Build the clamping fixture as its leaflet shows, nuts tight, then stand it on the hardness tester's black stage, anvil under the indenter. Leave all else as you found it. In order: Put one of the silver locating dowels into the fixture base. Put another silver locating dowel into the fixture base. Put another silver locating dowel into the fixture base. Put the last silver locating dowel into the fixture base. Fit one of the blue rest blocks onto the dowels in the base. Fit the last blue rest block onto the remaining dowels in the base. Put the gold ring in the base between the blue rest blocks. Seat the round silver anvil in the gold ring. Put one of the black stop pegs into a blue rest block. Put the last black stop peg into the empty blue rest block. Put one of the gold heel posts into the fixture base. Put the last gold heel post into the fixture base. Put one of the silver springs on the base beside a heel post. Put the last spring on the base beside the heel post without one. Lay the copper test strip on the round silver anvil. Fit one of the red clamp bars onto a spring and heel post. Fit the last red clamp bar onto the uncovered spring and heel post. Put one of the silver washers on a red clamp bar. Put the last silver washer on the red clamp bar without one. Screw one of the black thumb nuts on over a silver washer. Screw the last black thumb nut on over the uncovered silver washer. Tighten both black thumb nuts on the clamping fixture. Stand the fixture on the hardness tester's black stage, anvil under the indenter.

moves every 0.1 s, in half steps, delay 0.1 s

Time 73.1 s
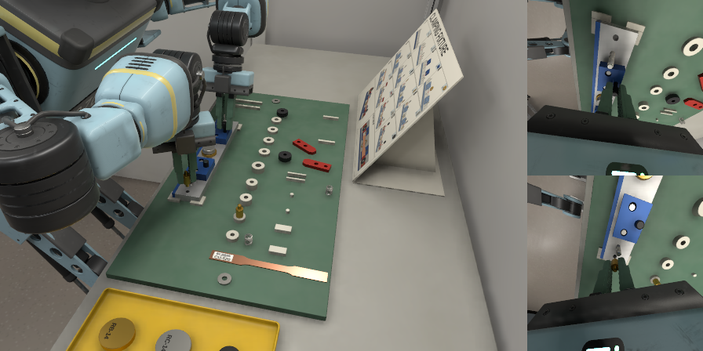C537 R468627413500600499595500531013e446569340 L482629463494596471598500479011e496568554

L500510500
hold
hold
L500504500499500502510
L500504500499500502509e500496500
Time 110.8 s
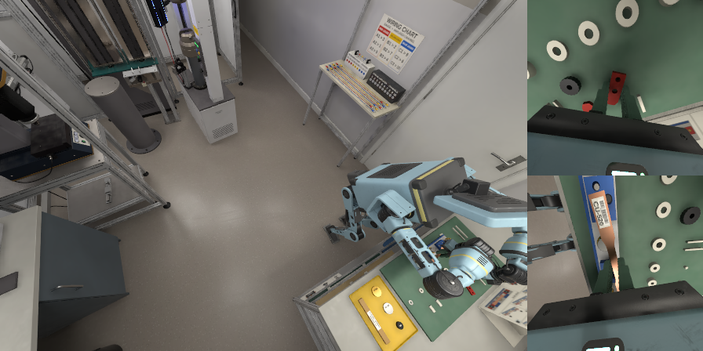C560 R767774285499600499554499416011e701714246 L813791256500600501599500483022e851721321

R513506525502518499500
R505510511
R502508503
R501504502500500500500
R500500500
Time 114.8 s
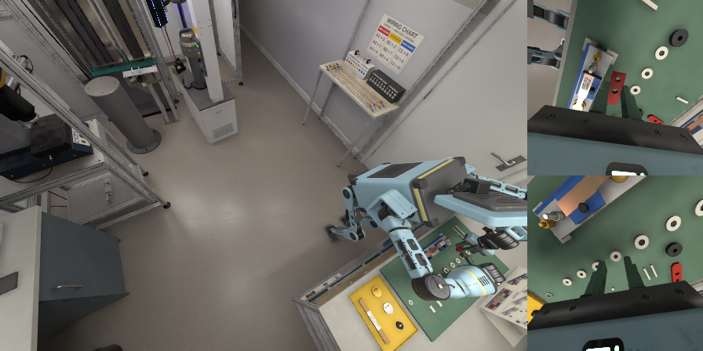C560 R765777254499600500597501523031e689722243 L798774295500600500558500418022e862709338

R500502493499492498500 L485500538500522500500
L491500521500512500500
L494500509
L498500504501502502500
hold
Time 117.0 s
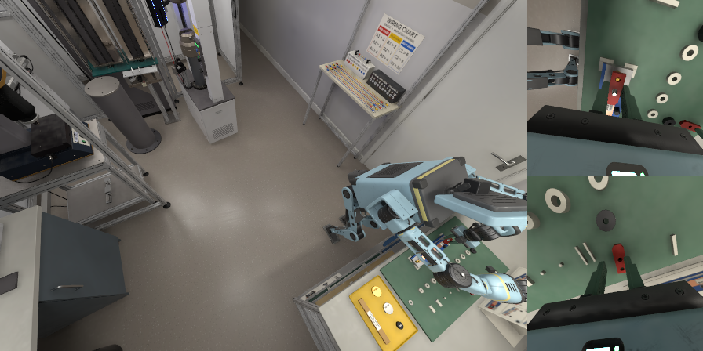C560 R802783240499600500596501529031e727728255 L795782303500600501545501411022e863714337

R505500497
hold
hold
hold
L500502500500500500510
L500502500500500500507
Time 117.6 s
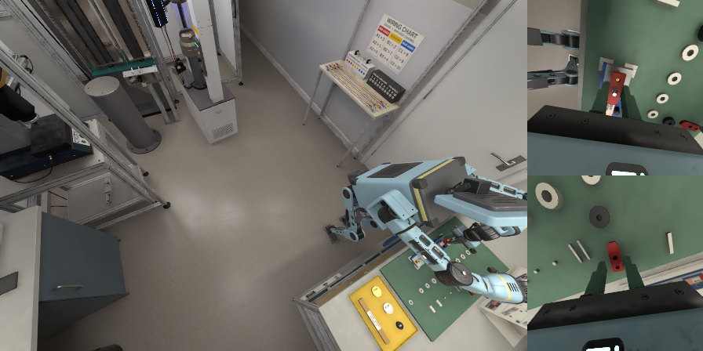C560 R803783239500600500596500529031e727728255 L795782303501600501545501411023e863714337

hold
hold
R501506502 L500494500
R503516500500502500500 L500482500
R503526500 L503474500
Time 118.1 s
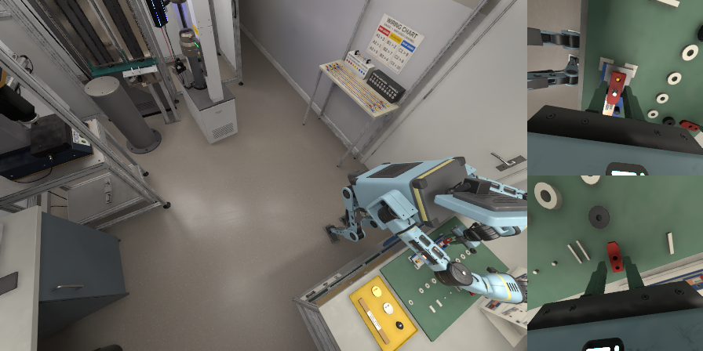C560 R803785239500600500596500529031e728728255 L795780303500600501545501411029e863713337

R501528502 L507472500
R498520501499500498500 L523476501
R500508500 L544484503
L568490503500500500503e533500560
L590494502e536502575
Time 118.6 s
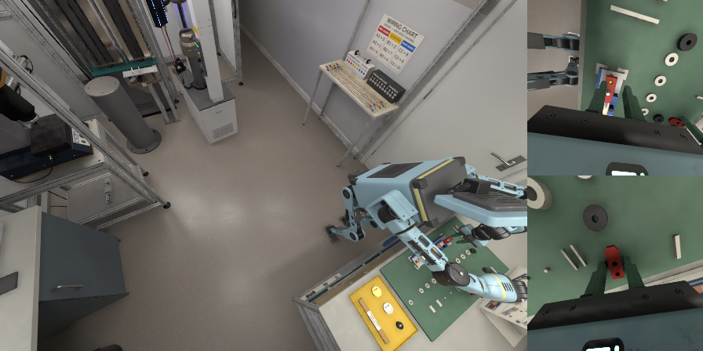C560 R803789239501600499596500528031e727731255 L805775303500600501545501411031e868712346

R500500500 L600496502
L603498503
L604500504
L606500503
L600504502
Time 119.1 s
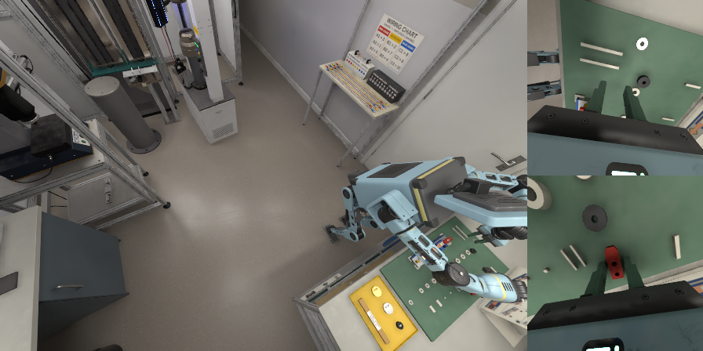C560 R803789239501600499596500528031e727731255 L833775303500600501545501411032e876717367

L590512502e509512547
L568526503
L540540501
L517544500
L506532498
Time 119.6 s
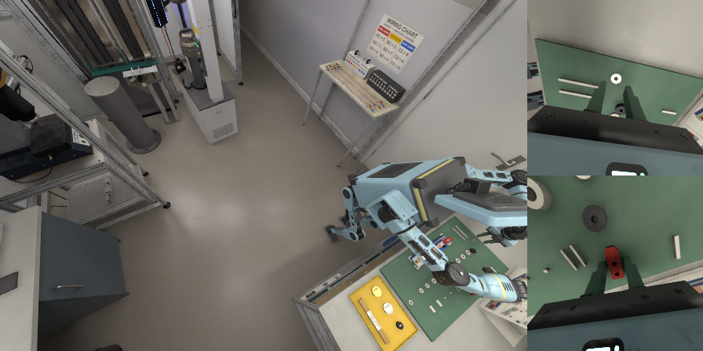C560 R803789239501600499596500528031e727731255 L848782304500600501545501411032e878721374

L502518499
L499508498
hold
hold
R500500500500500500469
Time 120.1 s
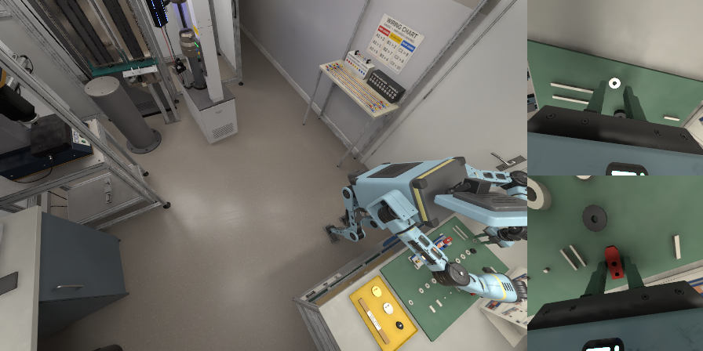C560 R803789239501600499596500528031e727731255 L848785303500600501545501411032e878722374

hold
hold
hold
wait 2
R500492500 L498512501500500503500
R500482500 L498524501498500504500
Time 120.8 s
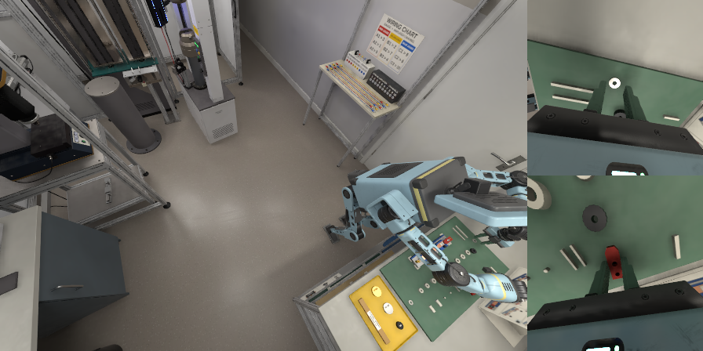C560 R803789239501600499596500528022e727731255 L848785303500600501545501411032e878722374

R500468500 L500528500
R498456501500502500500 L500524500
R487450507501508502500e487466495 L500516500
R473450517501518502500
R448458530500534500500
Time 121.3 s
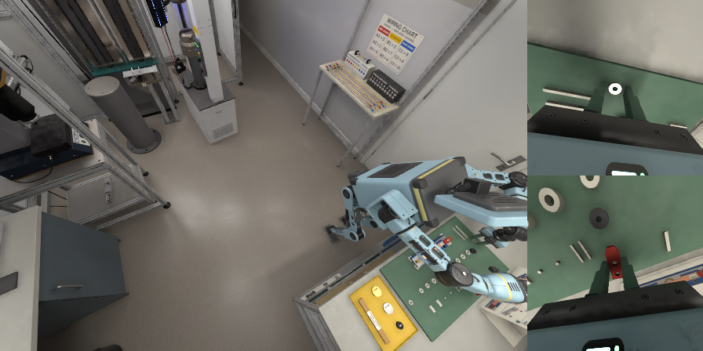C560 R801778240500600499597500524022e724724253 L848791304498600500545501411032e878724374

R427472542502548499500
R415482549503556500500e414480466 L498500501500500500503
R411490554501558502500
R408496556501560502500
R406498555503562500500
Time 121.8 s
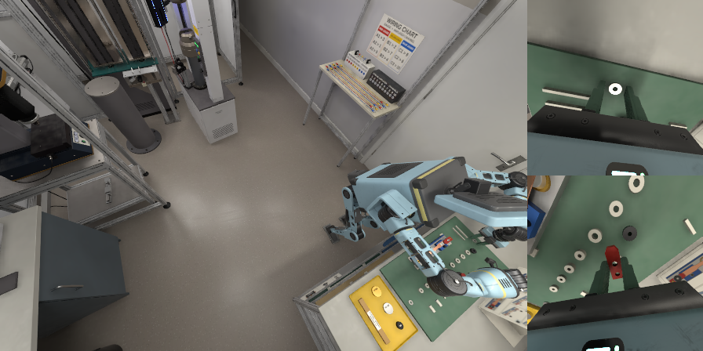C560 R780773253500600498597499477022e701719245 L848791304498600500545501411035e878725375

R406500555503562500500e419490487
R408500556501560502500e424488493
R408500556501560502500e426490496
R412500553501558502500e430494499
R425502544501550502500e442492502
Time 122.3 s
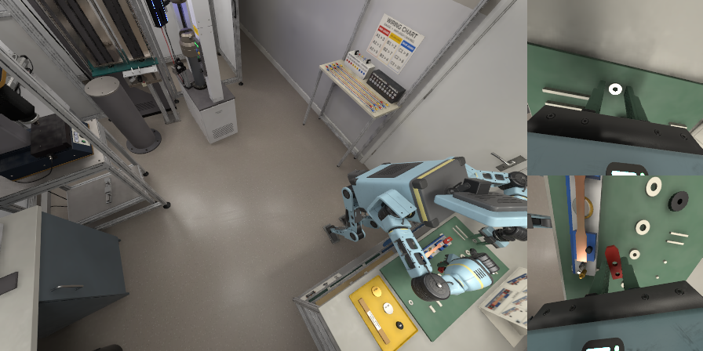C560 R755773268500600498569499428022e680717243 L848791304498600500545501411035e878725375

R441502535501540502500
R461500525503526500500
R476498515503516500500
R489500505
R497500502500502500500
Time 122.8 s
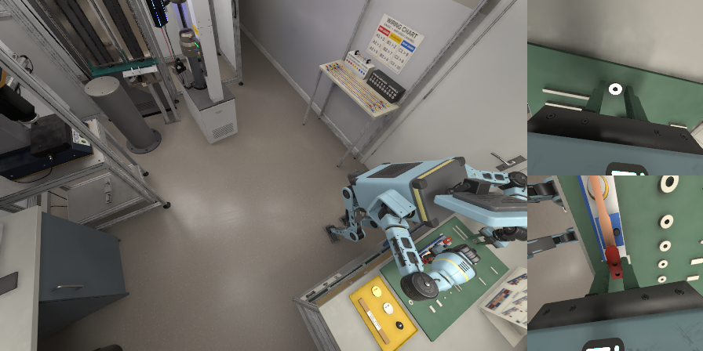C560 R743773275499600500546500411022e673716244 L848791304498600500545501411035e878725375

hold
hold
hold
L500500500500500500465
hold
hold
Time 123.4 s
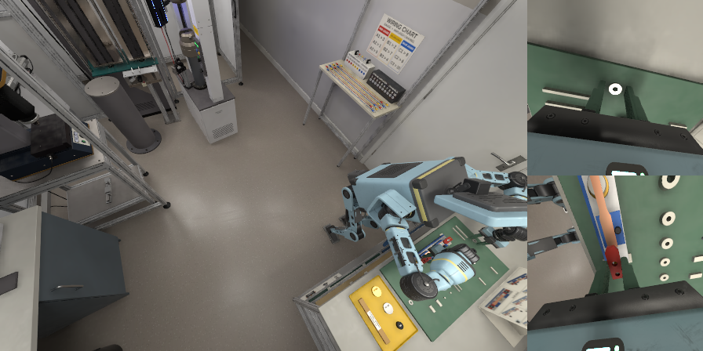C560 R743773275499600500546500411022e673716244 L848791304498600500545501411023e878725375

hold
hold
hold
R499506498498500501500 L500492500e500490500
R497514500 L500482500
R497516500 L500470500
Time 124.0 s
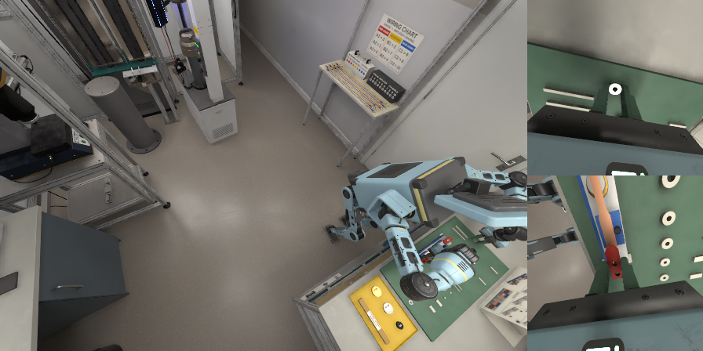C560 R742774275499600499546499411022e673717244 L848789304498600500545500411022e878723375

R500514500 L498460501
R500516500 L490454500
R500520500 L476454500
R500522500 L449460497
R500518500 L426470496e491476460
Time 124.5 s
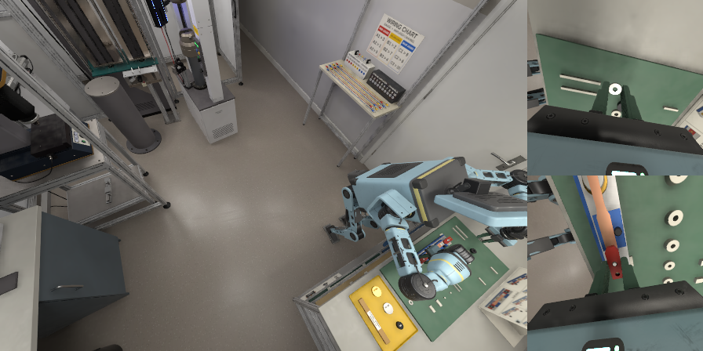C560 R742779275499600499546500411022e673720243 L842778304498600500545500411022e877719373

R500510500 L409480496e488474449
L402488497e483476438
L400494498
L402496497500500500500
L402498497
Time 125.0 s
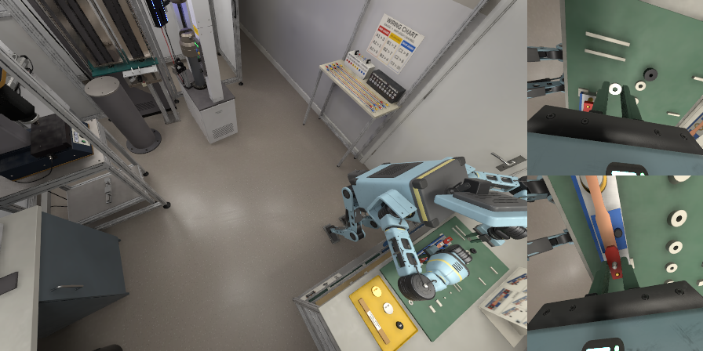C560 R742780275499600499546499411022e673720243 L816774303499600500545500411022e872713356

L404500497
L419500497e461482432
L434500498e467484447
L456500500e478490466
L476500500
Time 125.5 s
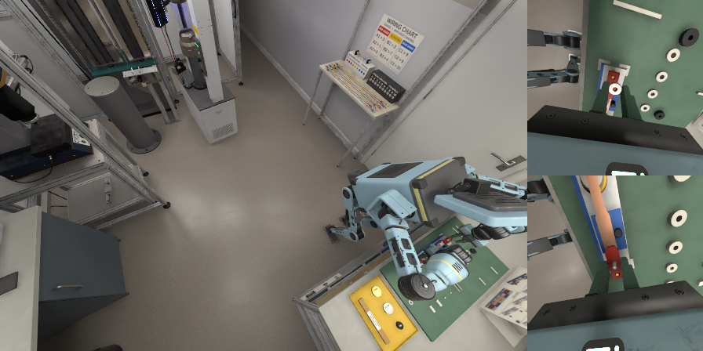C560 R742780275499600499546499411022e673720243 L796774303500600500545500411022e864710340

L489500498
hold
hold
hold
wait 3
R500502500500500500510
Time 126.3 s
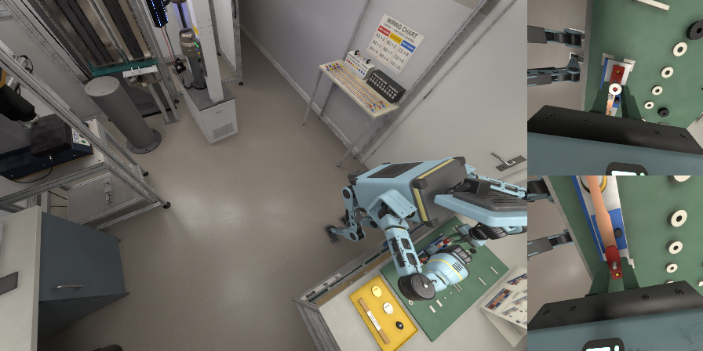C560 R742780275499600499546499411022e673720243 L795774302499600500545500411022e863709338

R500502500500500500507
hold
hold
R500494500 L500502500
R500482500 L500510500
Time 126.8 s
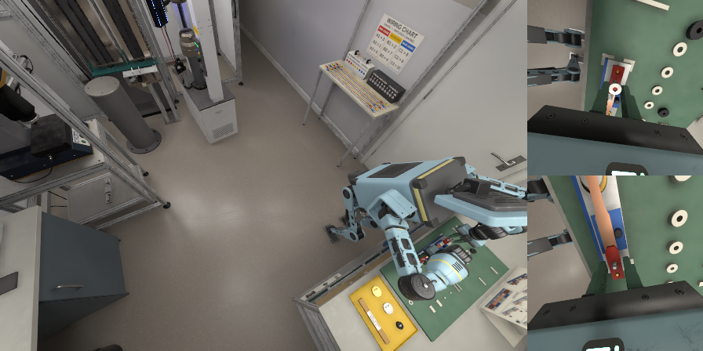C560 R742781275499600499546500411029e673720243 L795774302499600500545500411022e863709338

R499474498 L500514500501500502500
R497474495 L501514502
R490478483 L501514502
R481484467 L498514501
R470488448500500500503 L499514498
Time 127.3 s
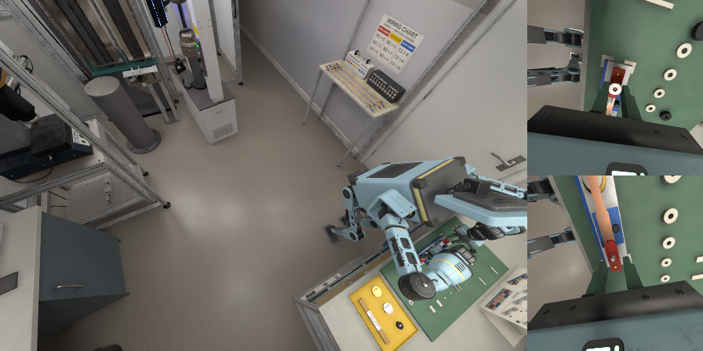C560 R741775272499600499546499411029e669718244 L795778303498600500545501411022e863712338

R460492430e433504513 L499516498
R455496419e431506517 L500512500
R451498415e435506519
R448500414
R451498415
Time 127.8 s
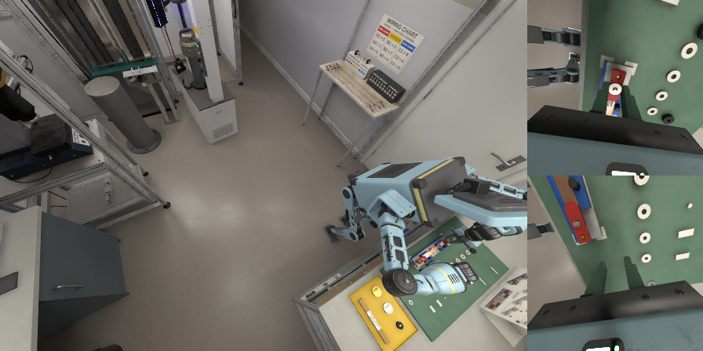C560 R729773252499600499546500411032e651720249 L795780302499600500545501411022e863713338

R450500413
R450500413
R453508421497502500503
R461516432
R471528449e489508505
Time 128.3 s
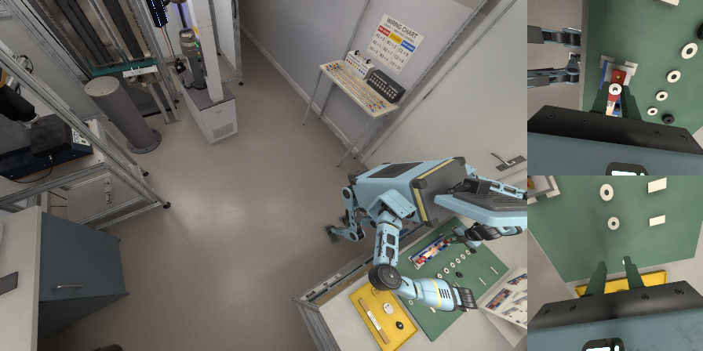C560 R715774230500600499545499411035e642723253 L795780302499600500545501411022e863713338

R485542472e491508504
R493542490
R498530497
R502516499
R501508502
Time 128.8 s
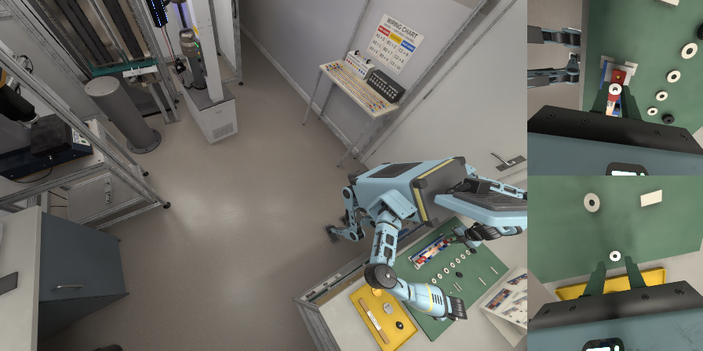C560 R712783224500600499545499411035e641726253 L795780302499600500545501411022e863713338

hold
hold
hold
hold
L500504500500500500510
L500504500500500500508
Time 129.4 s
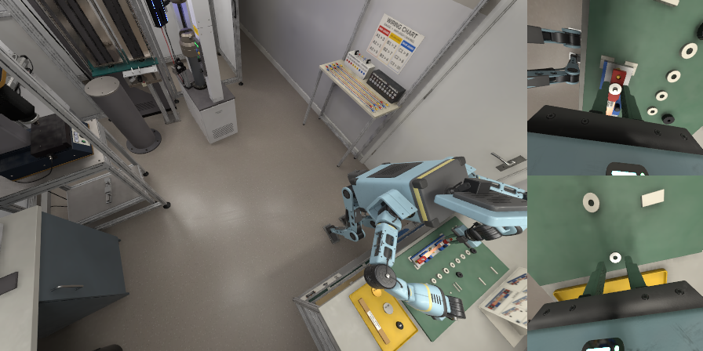C560 R712783224499600498545499411035e641726253 L795780302499600500545501411029e863713338

L500502500
hold
R500506500 L500494500
R500518500503498500500 L500484500
R500526500 L502478499
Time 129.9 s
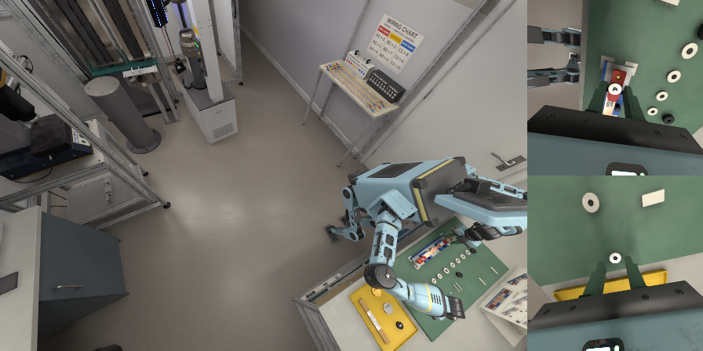C560 R712785224499600499546500411035e641726253 L795779303499600500545501411030e863712338

R502528499 L508474497
R501522502 L521476492500500500503
R501510502 L542482487
L565488478
L585494471e527508547
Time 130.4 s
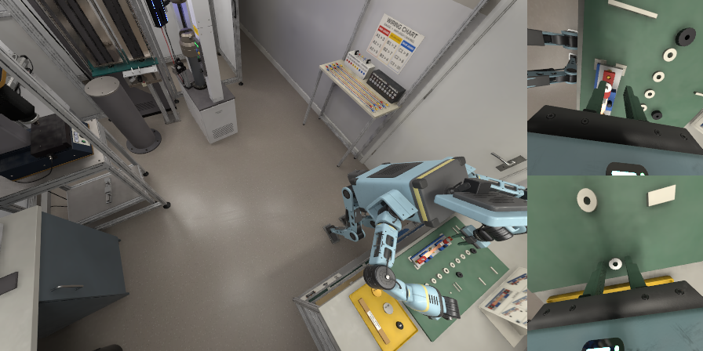C560 R713789224499600500546500411035e642728253 L804774299498600500545501411033e867712344

L597498467500500497505e523506545
L600498468e519510540
L595502468502500499503e515512531
L587510470
L567524477499500498500
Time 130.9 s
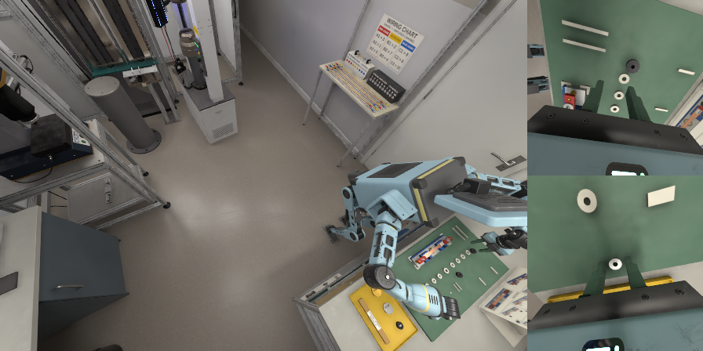C560 R713789224499600499546500411035e642728253 L829774290499600501545502411041e872715354

L541540485
L520542493
L506532498
L500518500
L500508500
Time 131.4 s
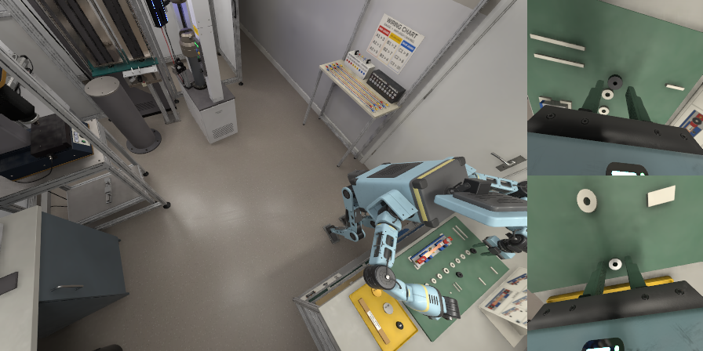C560 R713789224499600500546500411035e642728253 L835783288500600501545501411041e873719355

L500504500
hold
R500500500500500500465
hold
hold
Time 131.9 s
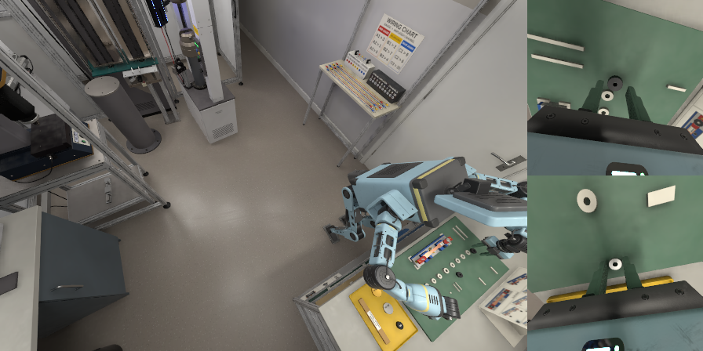C560 R713789224499600500546500411021e642728253 L835784288500600500545501411041e873719355

hold
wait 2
R500492500 L500504500
R500482500 L499512498
R500468500 L499522498
R501458502 L500528500
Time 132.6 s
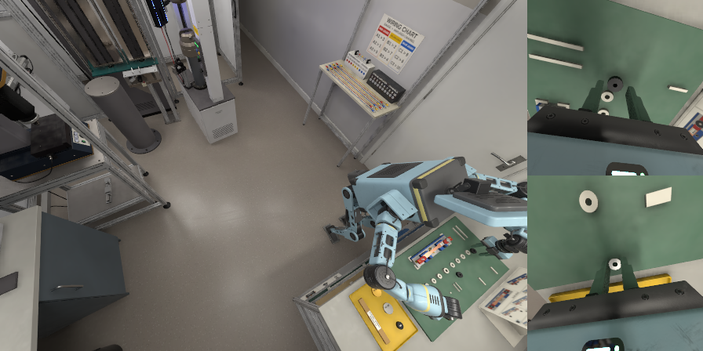C560 R713786224499600500546500411020e641727253 L835786288500600501545501411041e873721354

R508452511e500476500 L500524500
R517454527 L500516500e500500497
R530460552 Le498498497
R542470573 L500500500
R551482584
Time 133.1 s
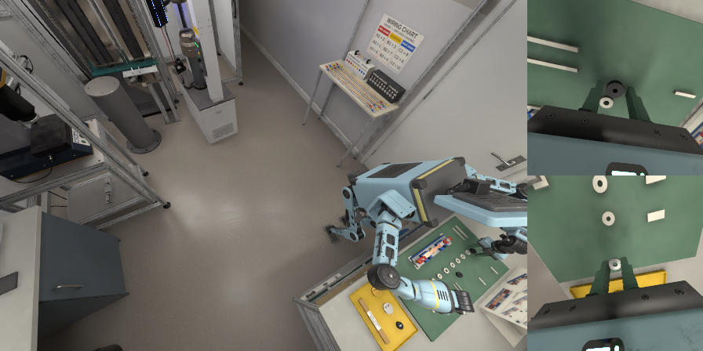C560 R719774235499600499546499411020e644721252 L835789288500600500545501411041e873722354

R554490589
R554494592
R554498592 L500500500
R554500592e562482480
R551500589
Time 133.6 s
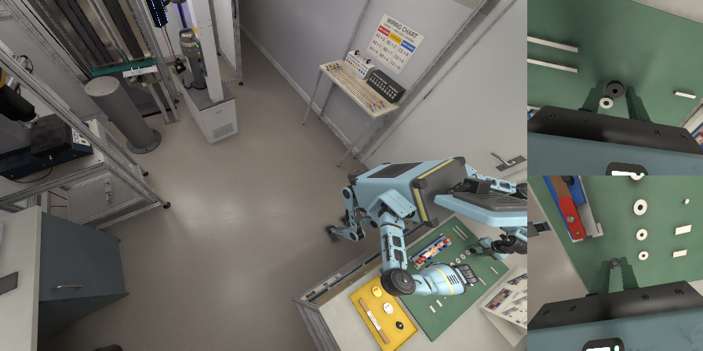C560 R733773260499600499546500411020e658719246 L835790288500600500545501411041e873722354

R546500578
R538500564
R526500543
R516500526
R507500513
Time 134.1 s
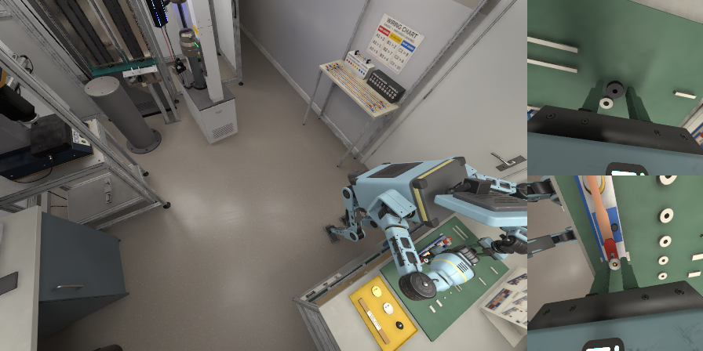C560 R742773275499600499546500411020e673716244 L835790288500600500545501411041e873722354

hold
R500500500
hold
hold
L500500500500500500460
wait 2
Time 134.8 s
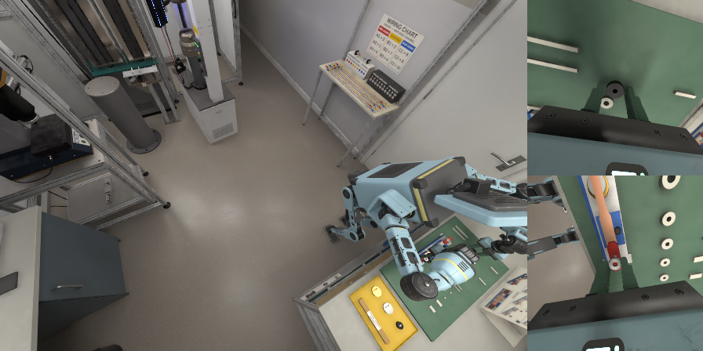C560 R743773275499600499546500411020e673716244 L835790288500600500545501411029e873722354

hold
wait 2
R500506500 L500492500
R501512502 L500482500
R501514502 L500466500
R500512500 L498454501500496500500
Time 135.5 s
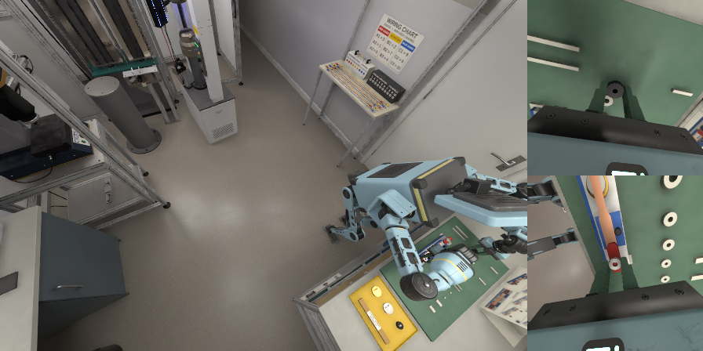C560 R743775275499600499546500411020e673718243 L835786288500600500545501411028e873720355

R500512500 L488446504500480500500
R498514501 L477446509501458502500e493468497
R498516501 L464458511501432502500
R500514500 L454474515500414500500
L453488517502408499500
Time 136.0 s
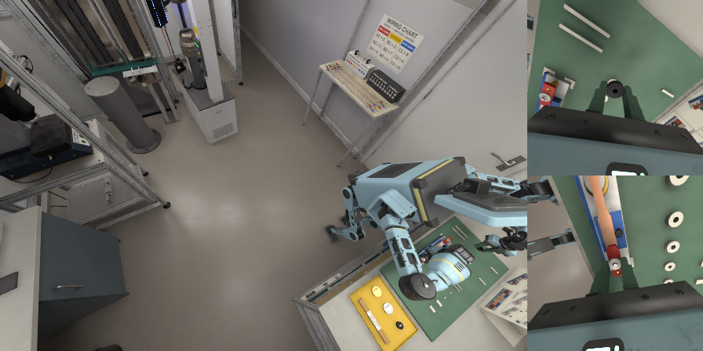C560 R743779275499600499546500411020e674720243 L828774291500600500582501442028e872714354

R500502500 L452492515500406500500e491478487
L450496516501406502500e490478485
L451500518501406502500e487482482
L452502515500404500500e486480480
L452500515500404500500
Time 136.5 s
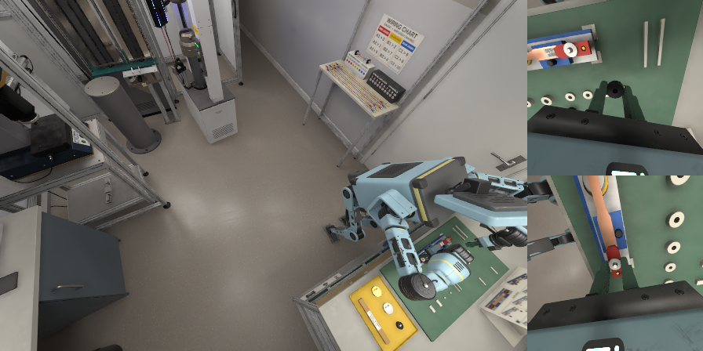C560 R743779275499600499546500411020e674720243 L814773295500600500596500527028e868708349

L450498516501404502500
L451500518501404502500
L453500517500406500500e478474476
L453500517500406500500e475470476
L454500515501414502500e476474477
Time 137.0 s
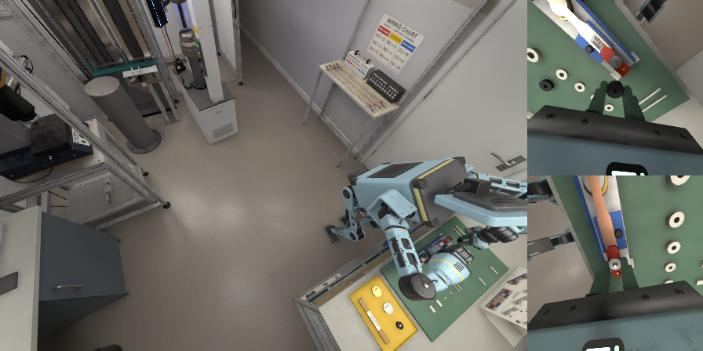C560 R743779275499600499546500411020e674720243 L801773300500600500538500592028e863702343

L462500512501426502500
L474500509501446502500
L484498504500468500500
L492500503500486500500
L497500500500496500500
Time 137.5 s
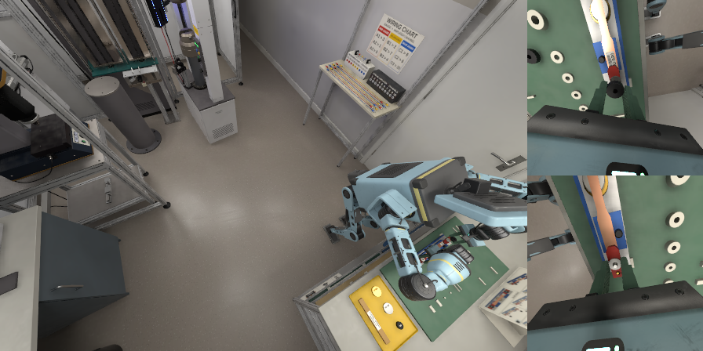C560 R743779275499600499546500411020e674720243 L795773302500600501496499600028e859699340

L500500500
hold
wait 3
R500502500500500500510
R500502500500500500509
L500500500500498500500
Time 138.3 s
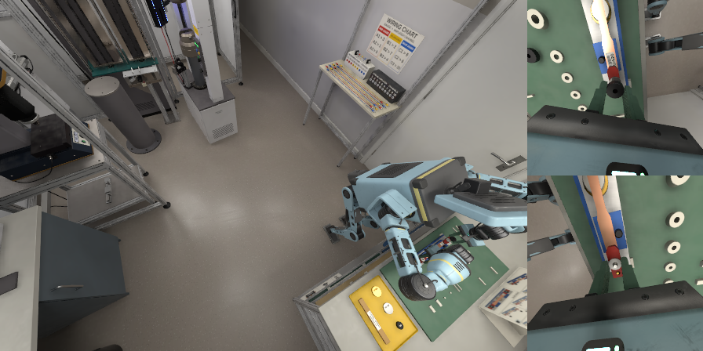C560 R743779275499600499546500411030e674720243 L795773302500600501496499600028e859699340

hold
R500494500 L500504500
R500484500 L500510500502500499500
R503478498 L501512502500500497500
R508474497 L502512499
